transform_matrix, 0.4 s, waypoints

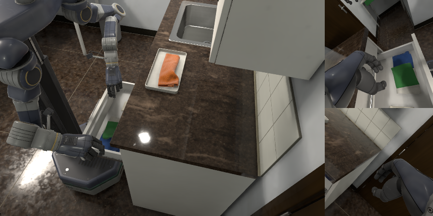R 365 -341 1025, 33 9 -94, 90 26 34, 21, tips 15 29 124, 23 65 125, 6 65 125, -10 40 66, -21 39 59. L 260 54 894, 2 -6 -100, -36 93 -6, 29, tips 15 -25 125, 23 -69 126, 6 -69 125, -10 -41 66, -21 -39 60. Base. Camera 658 -655 1761, -11 61 -79, 97 23 3
right matrix: -0.281 0.903 0.327 0.365 0.960 0.264 0.094 -0.341 -0.002 0.340 -0.941 1.025; gripper: 0.021; thumb: 0.015 0.029 0.124; index: 0.023 0.065 0.125; middle: 0.006 0.065 0.125; ring: -0.010 0.040 0.066; little: -0.021 0.039 0.059
left matrix: -0.932 -0.361 0.021 0.260 -0.361 0.931 -0.055 0.054 0.001 -0.059 -0.998 0.894; gripper: 0.029; thumb: 0.015 -0.025 0.125; index: 0.023 -0.069 0.126; middle: 0.006 -0.069 0.125; ring: -0.010 -0.041 0.066; little: -0.021 -0.039 0.060
base: 0.000 0.000 0.000

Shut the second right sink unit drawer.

right matrix: -0.186 0.922 0.339 0.313 0.983 0.173 0.068 -0.348 0.004 0.346 -0.938 0.990; gripper: 0.015; thumb: 0.015 0.032 0.124; index: 0.023 0.064 0.125; middle: 0.006 0.063 0.125
left matrix: -0.906 -0.423 0.037 0.276 -0.424 0.903 -0.073 0.077 -0.002 -0.081 -0.997 0.938; gripper: 0.034; thumb: 0.015 -0.024 0.125; index: 0.023 -0.072 0.126; middle: 0.006 -0.071 0.125; ring: -0.010 -0.041 0.065; little: -0.021 -0.039 0.059
